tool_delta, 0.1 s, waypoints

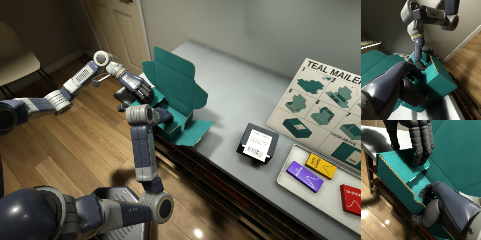R -112 666 459, -1 100 -4, 41 4 91, 55, tips 15 11 125, 21 80 125, 4 81 125, -13 83 122, -27 85 109. L -185 617 571, 41 90 -10, -68 38 63, 52, tips 15 -14 124, 21 -81 125, 4 -82 125, -12 -82 121, -28 -83 109. Base. Camera 1505, -2 80 59, 100 3 0

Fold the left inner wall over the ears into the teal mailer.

R500500510504500500504t500502500i500508500m500505501r500500500l500501500 L500500506492500502496t500496500i500503500m500501500r500505500l500505500 B500500500
